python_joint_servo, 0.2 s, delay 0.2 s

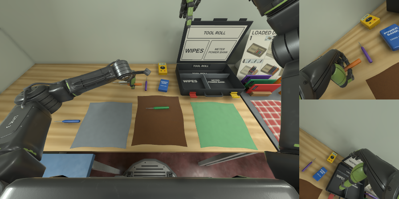R joints 109 23 -68 68 -111 97 -140, 599 -138 371, 0 0 -100, 100 0 0, 96, tips 15 -12 123, 21 106 124, 4 106 125, -13 107 122, -28 104 102. L joints 72 31 -78 99 40 -80 69, 561 98 46, 2 -1 -100, -100 -3 -2, 4, tips 18 -33 106, 18 -59 108, 6 -44 65, -10 -42 58, -22 -41 53. Torso joints 343. Base. Head 0 52. Camera 99 0 504, 61 0 -79, 0 -100 0
right.servo_j([1.906, 0.406, -1.195, 1.185, -1.931, 1.686, -2.439])
right.gripper.move(0.096)
right.move_thumb(0.015, -0.012, 0.123)
right.move_index(0.021, 0.106, 0.124)
right.move_middle(0.004, 0.106, 0.125)
right.move_ring(-0.013, 0.107, 0.122)
right.move_little(-0.028, 0.104, 0.102)
left.servo_j([1.264, 0.548, -1.356, 1.722, 0.707, -1.390, 1.196])
left.gripper.move(0.004)
left.move_thumb(0.018, -0.033, 0.106)
left.move_index(0.018, -0.059, 0.108)
left.move_middle(0.006, -0.044, 0.065)
left.move_ring(-0.010, -0.042, 0.058)
left.move_little(-0.022, -0.041, 0.053)
torso.move(0.343)
base.move(0.000, 0.000, 0.000)
head.move(0.002, 0.909)

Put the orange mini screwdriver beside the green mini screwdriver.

left.servo_j([1.250, 0.477, -1.378, 1.859, 0.661, -1.536, 1.343])
left.gripper.move(0.001)
left.move_thumb(0.018, -0.035, 0.105)
left.move_index(0.019, -0.055, 0.106)
left.move_ring(-0.011, -0.042, 0.058)
left.move_little(-0.021, -0.040, 0.053)
